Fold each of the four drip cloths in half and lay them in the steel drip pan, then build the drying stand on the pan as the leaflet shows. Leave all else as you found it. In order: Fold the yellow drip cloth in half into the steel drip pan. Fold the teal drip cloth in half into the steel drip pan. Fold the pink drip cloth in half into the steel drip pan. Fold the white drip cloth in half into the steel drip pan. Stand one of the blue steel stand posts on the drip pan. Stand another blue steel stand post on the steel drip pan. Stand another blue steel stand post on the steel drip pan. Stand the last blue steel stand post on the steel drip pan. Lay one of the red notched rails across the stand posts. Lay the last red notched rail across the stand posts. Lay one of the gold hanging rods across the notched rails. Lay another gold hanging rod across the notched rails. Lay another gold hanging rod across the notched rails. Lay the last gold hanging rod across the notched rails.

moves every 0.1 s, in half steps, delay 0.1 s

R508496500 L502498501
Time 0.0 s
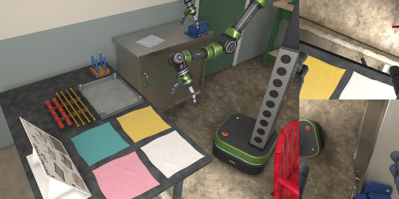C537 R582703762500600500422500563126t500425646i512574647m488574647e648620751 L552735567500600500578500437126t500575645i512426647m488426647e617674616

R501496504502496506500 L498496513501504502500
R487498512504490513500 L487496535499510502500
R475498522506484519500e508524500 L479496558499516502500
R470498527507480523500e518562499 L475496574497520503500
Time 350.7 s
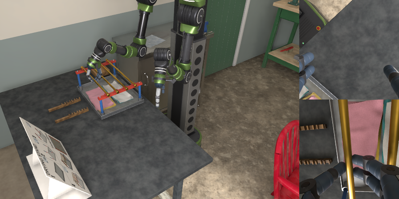C537 R411736615490599494582512556006t500488645i512512647m488511647e481720689 L514717540500600500481500402112t500566646i512436646m488436647e553722607

R501502502
hold
R502500501
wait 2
Rt500507497i500493497m500493497
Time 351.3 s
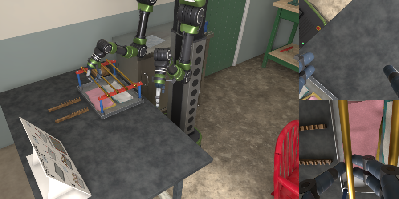C537 R411737615490599493582512556008t500487646i512512647m488512647e481720689 L515717540500600500481500402112t500566646i512436646m488436647e553722607

Rt500501500i500500501m500500501
Rt500498500i500502500m500502500
R501498502t500497500i500503500m500503500
R501490502t500496499i500504499m500504499
R501480502t500494500i500506500m500506500
R501468502
R501462504t500497500i500503500m500503500
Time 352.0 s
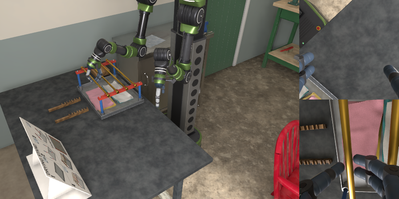C537 R411735615490599493582512556018t500482645i512517647m488517647e481719688 L514717540500600500481500402112t500566646i512436646m488436647e553722607

R501462504
R501466504
R501476502
hold
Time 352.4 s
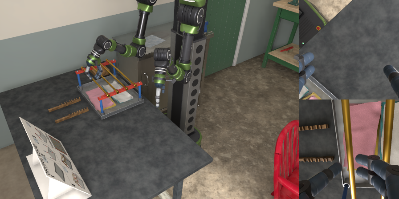C537 R411729615490599493582512556021t500480645i512519647m488519647e479719686 L515717540500600500481500402112t500566646i512436646m488436647e553722607

hold
hold
hold
R501492510498502501500t500498500i500502500m500502500
R501484518498504501500t500496500i500504500m500504500
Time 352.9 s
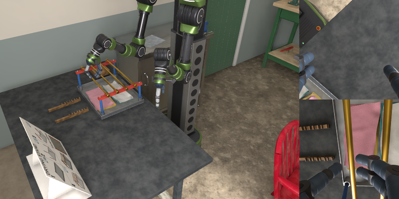C537 R411728615490599493582512556022t500480645i512519647m488519647e479719686 L515717540500600500481500402112t500566646i512436646m488436647e553722607

R500476527t500494500i500505500m500506500
R499470532500506500500t500496500m500504500
R498468536499506498500t500494500i500507500m500507500
R497466540499506498500t500496500i500504500m500504500
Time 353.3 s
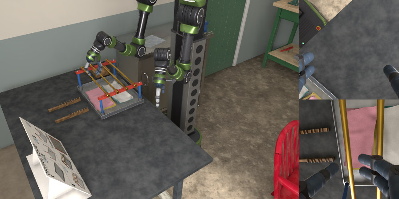C537 R411724619490599493584513553033t500474645i512524647m488524647e479719687 L515717540500600500481500402112t500566646i512436646m488436647e553722607

R496468545499506498500t500492500i500509500m500508500
R497470547500508500500t500497500i500504500m500503500
R498476551500510500500t500491500i500510500m500510500
R499480554498512501500t500497500i500503500m500504500
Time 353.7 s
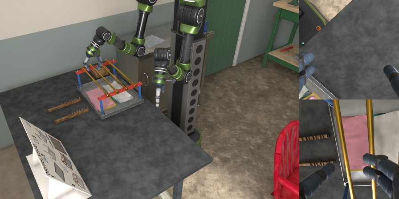C537 R410719627490599493586512550046t500468645i512531647m488531647e478719689 L514717540500600500481500402112t500566646i512436646m488436647e553722607

R500484556498514499500t500489500i500511500m500511500
R501486560498516499500t500497500i500503500m500503500
R501488560499516498500t500489500i500511500m500510500
R501488562499516498500t500497500i500503500m500503500
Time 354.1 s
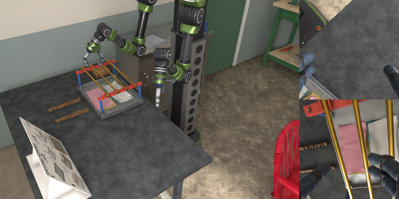C537 R410717636490599492590513542062t500460645i512539647m488539647e480720692 L515717540500600500481500402112t500566646i512436646m488436647e553722607

R502488564499516498500t500489500i500511500m500511500
R502490566499516498500t500497500i500503500m500504500
R502490566500516500500t500489500i500511500m500511500
R502492566500518500500t500496500i500504500m500504500
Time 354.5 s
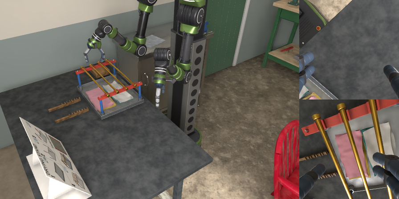C537 R410715648490599493594512533082t500450646i512549647m488549647e481721696 L514717540500600500481500402112t500566646i512436646m488436647e553722607

R502492566499518498500t500489500i500511500m500511500
R504492565498516499500t500496500i500504499m500505499
R504494563498516499500t500489500i500512499m500512499
R506496563498514501500t500495499i500505499m500505499
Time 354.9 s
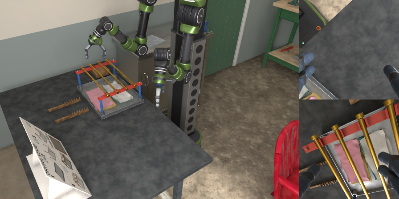C537 R410714657490599492596512524096t500443646i512556647m488556647e484722699 L514717540500600500481500402112t500566646i512436646m488436647e553722607

R505496559500514500500t500488500i500512500m500512500
R506496557499514498500t500496500i500504500m500504500
R505496553499512498500t500489500i500511500m500511500
R504498551499512498500t500496500i500504500m500503500
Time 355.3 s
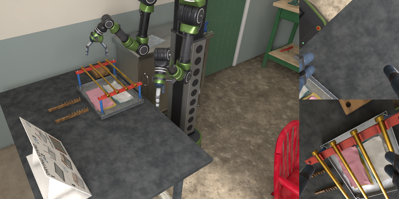C537 R411714666490599492598511517116t500433646i512566647m488566647e486722702 L515717540500600500481500402112t500566646i512436646m488436647e553722607

R505498546500510500500t500492500i500508500m500508500
R505498540500508500500
R504498528500506500500
hold
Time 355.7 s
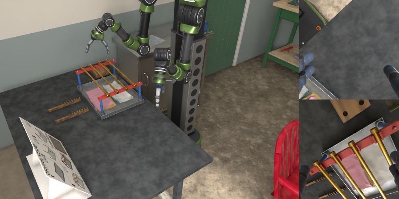C537 R411714673490599492599511512126t500425646i512574647m488574646e488723704 L514717540500600500481500402112t500566646i512436646m488436647e553722607

R502500506
hold
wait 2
R502498501
R502490501e498492499 L502490501e500492500
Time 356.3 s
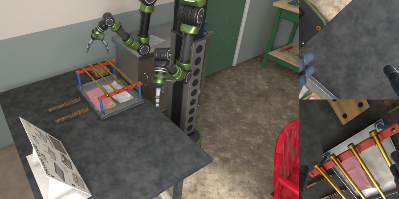C537 R411714673490599493599511511126t500425646i512574647m488574647e488723704 L514717540500600500481500402112t500566646i512436646m488436647e553722607

R502476501e498478499 L501476502e500478500
R500458500e498460499 L501458502e499460498
R501442502e495448497 L501442502e496448495
R501432502e490442495 L502432501e493442491
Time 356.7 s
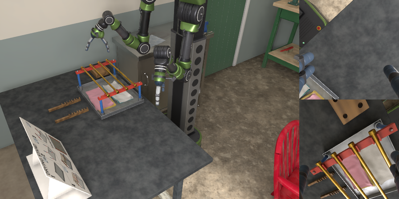C537 R411708673490599493599511511126t500425646i512574647m488574647e488718704 L514712540500600500481500402112t500566646i512436646m488436647e552717607

R502432501e491442496 L502432501e493442491
R502440501e495444497 L502440501e497444497
R502444501e498446499 L502442501e498446499
R502448501e500446500 L502446501e500446500
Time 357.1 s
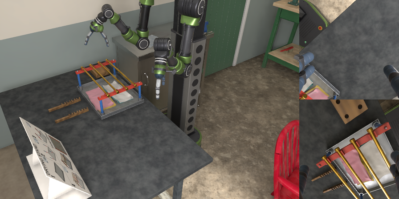C537 R411697673490599493599511511126t500425646i512574647m488574647e487708704 L515700540500600500481500402112t500566646i512436646m488436647e552708606

R502446501e500446500 L501446502e499446498
R501446502e500446500 L501446502e500446500
R501450502e502446501 L501450502e501446504
R501460502e512448505 L502460501e507448510
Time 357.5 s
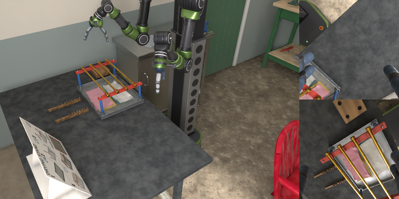C537 R411689673490599493599511511126t500425646i512574647m488574647e487699704 L514692540500600500481500402112t500566646i512436646m488436647e552699606

R502476501 L502476501
hold
hold
hold
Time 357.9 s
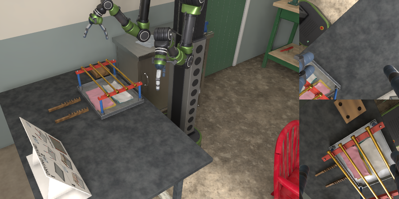C537 R411686673490599493599511511126t500425646i512574647m488574647e488695704 L515690540500600500481500402112t500566646i512436646m488436647e553695608

hold
hold
hold
hold
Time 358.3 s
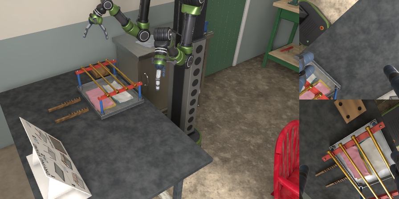C537 R411686673490599493599511511126t500425646i512574647m488574647e488695704 L514690540500600500481500402112t500566646i512436646m488436647e553695607

hold
hold
hold
hold
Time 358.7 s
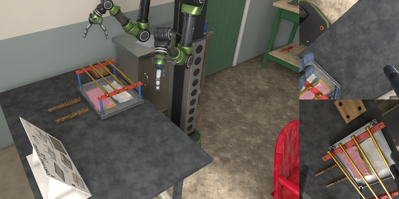C537 R411686673490599493599511511126t500425646i512574647m488574647e488695704 L515690540500600500481500402112t500566646i512436646m488436647e553695607

hold
hold
hold
hold
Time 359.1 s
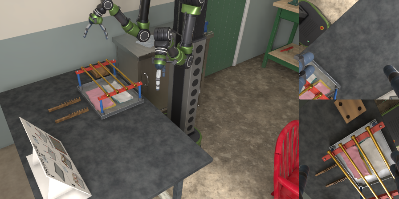C537 R411686673490599493599511511126t500425646i512574647m488574647e488695704 L514690540500600500481500402112t500566646i512436646m488436647e553695607

done
